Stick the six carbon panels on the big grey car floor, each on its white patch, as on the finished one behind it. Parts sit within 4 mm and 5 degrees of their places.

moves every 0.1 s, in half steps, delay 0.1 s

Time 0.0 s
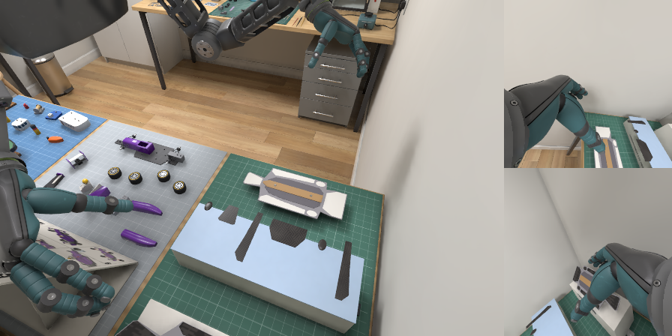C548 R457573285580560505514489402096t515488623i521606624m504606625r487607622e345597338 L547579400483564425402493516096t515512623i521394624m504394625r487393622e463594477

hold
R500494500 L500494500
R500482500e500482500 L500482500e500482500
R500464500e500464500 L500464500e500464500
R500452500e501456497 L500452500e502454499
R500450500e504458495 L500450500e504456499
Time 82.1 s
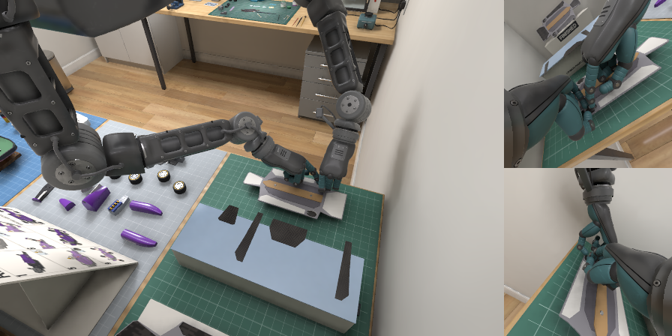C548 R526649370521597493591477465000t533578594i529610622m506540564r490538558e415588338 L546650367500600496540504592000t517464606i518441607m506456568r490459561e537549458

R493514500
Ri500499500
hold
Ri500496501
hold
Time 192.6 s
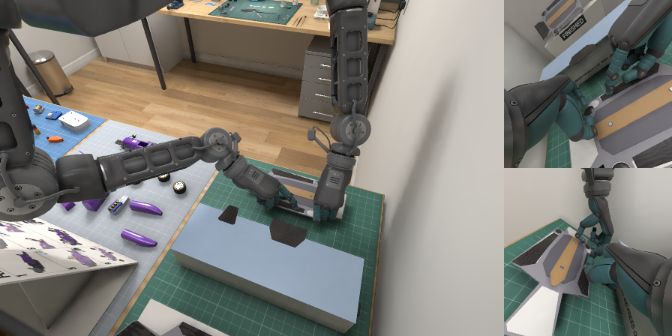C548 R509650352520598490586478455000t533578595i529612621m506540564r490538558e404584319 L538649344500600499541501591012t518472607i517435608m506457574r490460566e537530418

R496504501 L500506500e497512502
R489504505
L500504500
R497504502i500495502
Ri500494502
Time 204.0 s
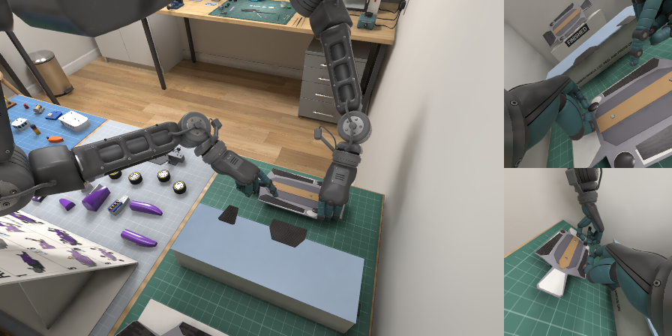C548 R495643358518598490587480455000t533578595i529610621m506540564r490538558e393581319 L540649345496599490537511592000t517463607i519443609m506456574r490460566e536548439

Li500505499
Lt500504500i500501499
L499502498t500502499i500501499m500500498r500500499
Lt501499499i501503499m500500497r500500497
Lm500500497
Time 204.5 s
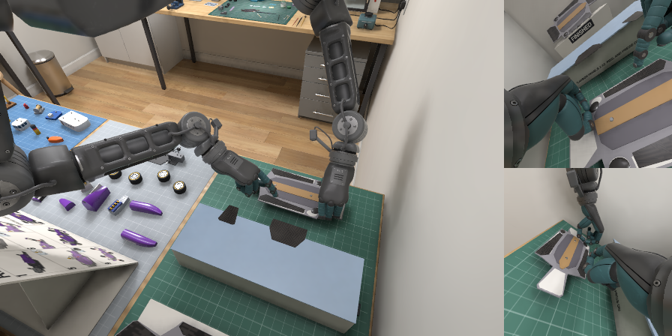C548 R495643358518598490587479455000t533578595i529610621m506540564r490538558e393581319 L540649345497599490532511594000t517464606i519447608m507456574r490460566e536548440

L499500498m500500497r500500497
Li500502499m500500497r500499498
Lt500498499r500499498
hold
Lt500498500m500500499
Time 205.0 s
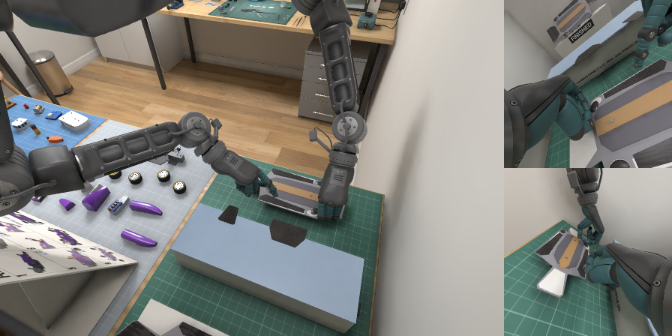C548 R495643358518598490587479455000t533578595i529610621m506540564r490538558e393581319 L540649345497599490532511594000t518462605i520450607m507456569r490459561e536548439

hold
L500496500t500502501i500496501m500500501r500500501
L500494500t499509501i498487501m500500502r500501503
Lt499513500i497481500r500501505
L500498500t499510499m500500505
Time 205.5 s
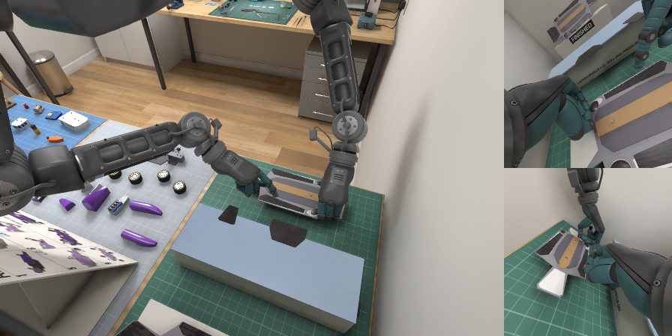C548 R495643358518598490587479455000t533578595i529610621m506540564r490538558e393581319 L540649345497599490532511594000t518464606i519446608m507456569r490459562e537547439

L497498499503508501500t500508500i498487499m500500502
L494498499506516498500i499492499m500500503
L491498497507522495500
L489498498507522495500i500501500
L492500498508522497500i500504501
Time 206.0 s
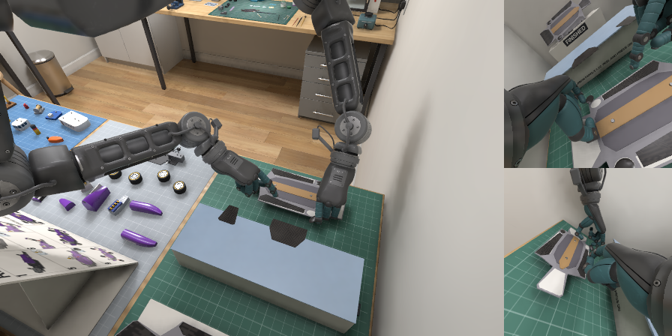C548 R495643358518598490587479455000t533578595i529610621m506540564r490538558e393581319 L539648345497600493542507591021t517477606i516425607m507456574r490460566e536546437

L492500498508520497500
L493502497505512497500
L497504499502504499500i500501500
L499504498
L499504498
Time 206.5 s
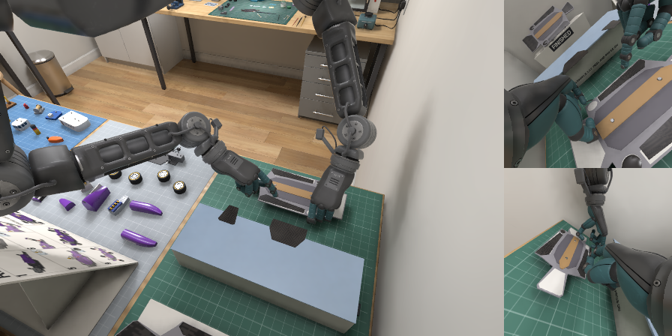C548 R495643358518598490587479455000t533578595i529610621m506540564r490538558e393581319 L537649344499600498554502584020t517477606i517429608m507456574r490460566e535546432

hold
hold
hold
hold
hold
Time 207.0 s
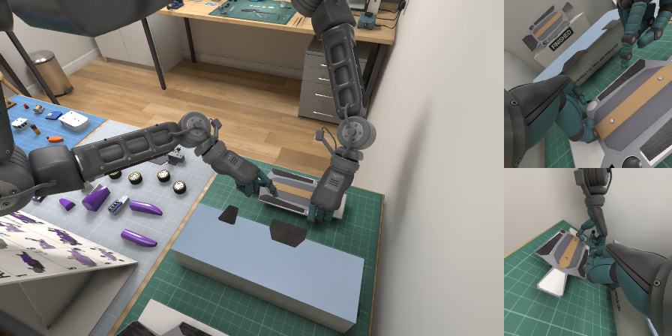C548 R495643358518598490587479455000t533578595i529610621m506540564r490538558e393581319 L537649344499600498554502584019t517477606i517429608m507456574r490460566e535546432

hold
hold
L500496500
L500492500
L500490500
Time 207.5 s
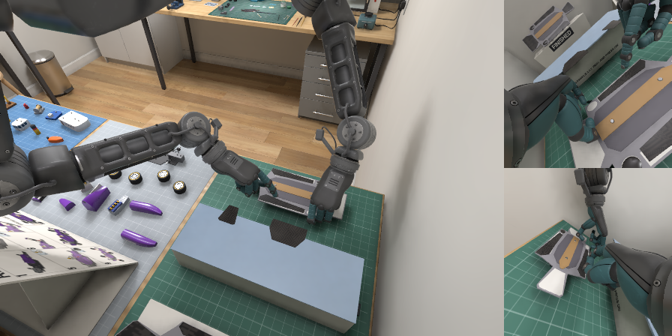C548 R495643358518598490587480455000t533578595i529610621m506540564r490538558e393581319 L537649344499600498554502584019t517477606i517429608m507456574r490460566e535546432

L500490500
L500488500
L500486500
L501486502
L501490504
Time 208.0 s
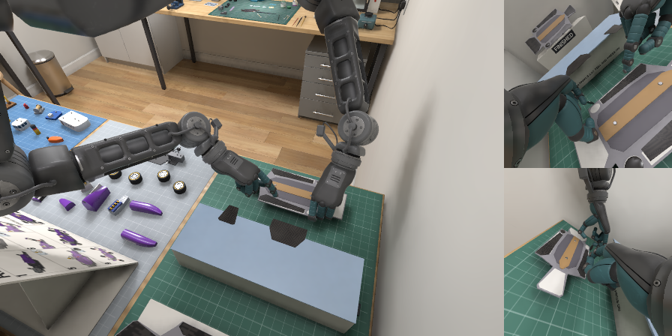C548 R495643358518598490587479455000t533578595i529610621m506540564r490538558e393581319 L537645344499600498554502584019t517477606i517429608m507456574r490460566e537544433

L503492508
L507494510
L508496512
L505500511
L505502511
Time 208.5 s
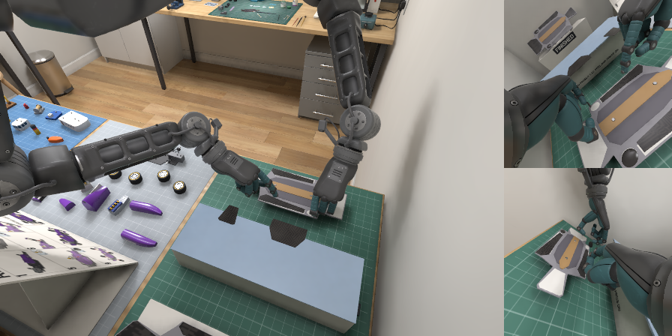C548 R495643358518598490587479455000t533578595i529610621m506540564r490538558e393581319 L538644347499600498554502584019t517477606i517429608m507456574r490460566e539542435

L505502511
L504502509
hold
L500500500
hold
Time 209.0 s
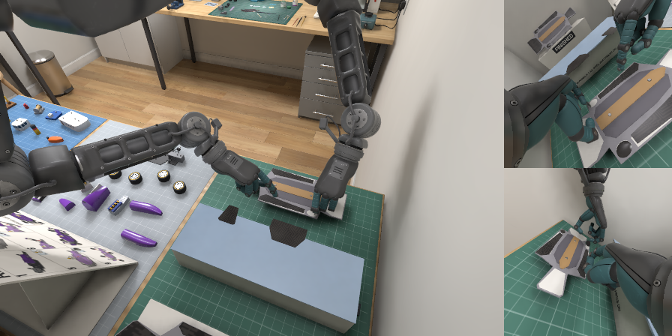C548 R495643358518598490587479455000t533578595i529610621m506540564r490538558e393581319 L539644349499600498554502584019t517477606i517429608m507456574r490460566e539542437

hold
L498496501
L497494502502500499500
L493494505503500498500
L489494505504500499500
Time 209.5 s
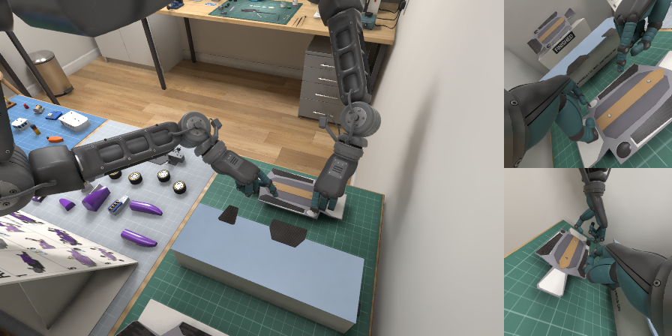C548 R495643358518598490587479455000t533578595i529610621m506540564r490538558e393581319 L539643349499600499554501584019t517477606i517429608m507456574r490460566e540541437

L486496507504500499500
L484500509503500498500
L484500509503500498500
L489502505504500499500
L494504502504500499500
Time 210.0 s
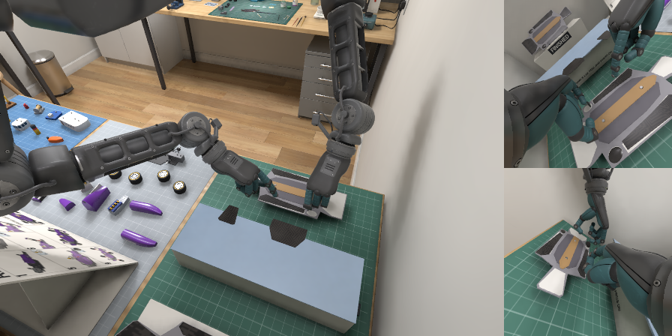C548 R495643358518598490587479455000t533578595i529610621m506540564r490538558e393581319 L535643351501600503554497584019t517477606i517429608m507456574r490460566e541537437

L499504498
L504502495502500499500
L507502493
L509504489
L509506489
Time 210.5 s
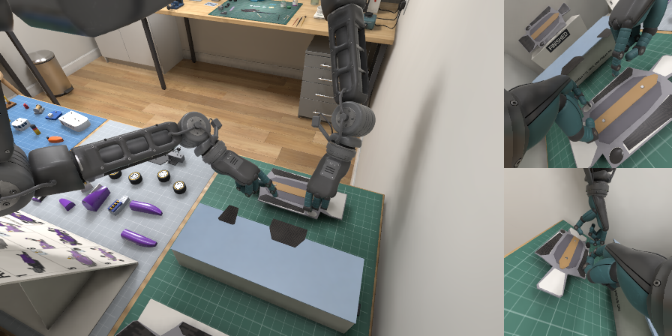C548 R495643358518598490587479455000t533578595i529610621m506540564r490538558e393581319 L535644350501600505554495584019t517477606i517429608m507456574r490460566e541537435

L508508487
L508510487
hold
hold
hold
